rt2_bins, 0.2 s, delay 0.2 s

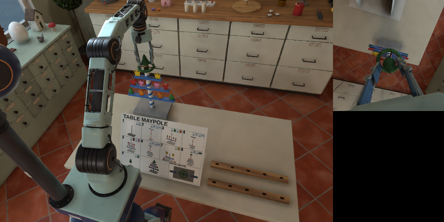R 646 59 370, -1 0 -100, -50 87 0, 52. Base. Camera -293 -397 1065, 64 25 -72, 29 -95 -8

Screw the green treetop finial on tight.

0 128 128 128 129 129 202 159 128 128 128
